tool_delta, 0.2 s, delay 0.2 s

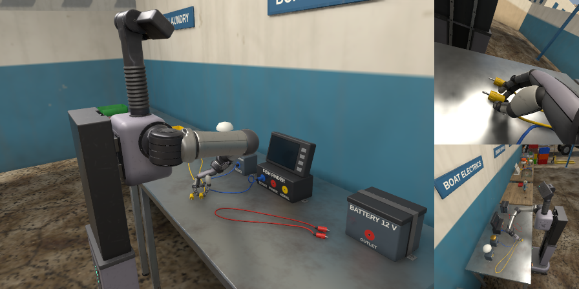R -95 598 1176, -15 91 -39, -99 -11 12, 15, tips 13 26 105, 20 54 105, 6 53 105, -8 34 55. Base. Camera 1433, -1 31 95, 100 5 0

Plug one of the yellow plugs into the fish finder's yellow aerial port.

R500500500500500500498t499500500i500494500m500500500r500500499 B500500500
